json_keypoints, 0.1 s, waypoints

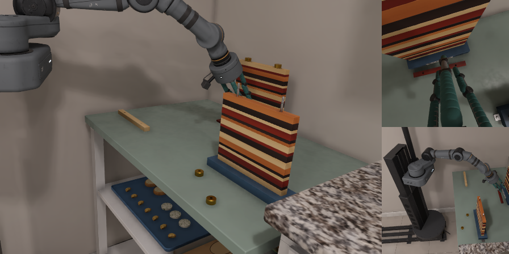R 795 180 114, 55 17 -82, 65 -70 29, 43. Base. Camera 312 -924 442, 24 91 -34, 97 -23 5
{"arm": {"points": [729.0, 159.1, 212.4, 774.4, 201.8, 105.2, 815.3, 158.1, 123.4]}, "base": [0.0, 0.0, 0.000]}

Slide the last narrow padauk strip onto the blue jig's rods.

{"arm": {"points": [727.4, 178.3, 193.1, 778.2, 222.4, 89.0, 818.1, 178.3, 108.6]}, "base": [-0.2, -0.1, 0.000]}
